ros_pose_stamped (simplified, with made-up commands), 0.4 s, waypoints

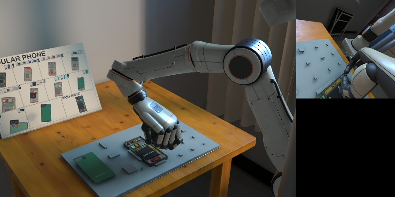R 440 226 795, -1 1 -100, -76 -65 0, 1, tips 24 51 155, 26 82 157, 9 64 89, -14 60 80, -31 60 73. Camera -494 671 1511, 82 -35 -45, -39 -92 0
pose: {position: {x: 0.4399, y: 0.2262, z: 0.7955}, orientation: {x: -0.909, y: 0.416, z: 0.006, w: 0.003}}
gripper: {position: 0.0011}
thumb: {thumb_x: 0.0240, thumb_y: 0.0506, thumb_z: 0.1547}
index: {index_x: 0.0257, index_y: 0.0819, index_z: 0.1568}
middle: {middle_x: 0.0092, middle_y: 0.0641, middle_z: 0.0886}
ring: {ring_x: -0.0141, ring_y: 0.0603, ring_z: 0.0799}
little: {little_x: -0.0311, little_y: 0.0596, little_z: 0.0725}

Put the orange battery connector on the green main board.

pose: {position: {x: 0.4764, y: 0.2623, z: 0.7944}, orientation: {x: -0.995, y: 0.102, z: 0.003, w: 0.003}}
gripper: {position: 0.0000}
thumb: {thumb_x: 0.0250, thumb_y: 0.0559, thumb_z: 0.1524}
index: {index_x: 0.0267, index_y: 0.0765, index_z: 0.1542}
middle: {middle_x: 0.0093, middle_y: 0.0641, middle_z: 0.0885}
ring: {ring_x: -0.0143, ring_y: 0.0607, ring_z: 0.0798}
little: {little_x: -0.0305, little_y: 0.0595, little_z: 0.0724}
